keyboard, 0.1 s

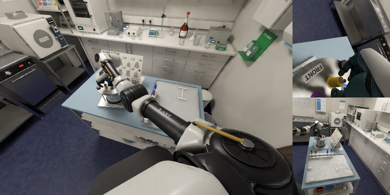R -302 496 528, -6 98 19, -96 -1 -28, 16, tips 15 25 124, 15 69 126, 6 43 73, -10 40 64, -22 39 57. Base. Head -25 50. Camera 688, 0 77 64, 100 0 0

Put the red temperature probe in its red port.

> r1 x1 ring 0 0 1 little -1 0 1
